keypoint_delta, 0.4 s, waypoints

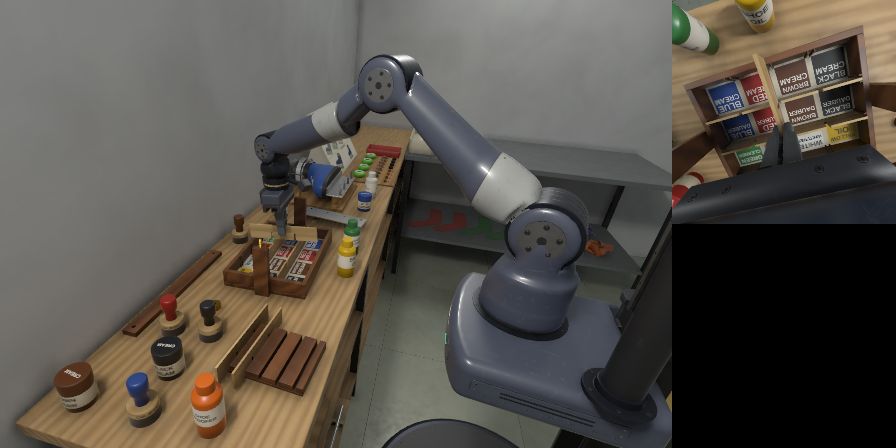R -118 465 874, 9 100 -2, -21 0 -98, 3. Base. Camera 564, 2 45 89, 100 -5 0

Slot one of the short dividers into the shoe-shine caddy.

R500503500499501496500501505
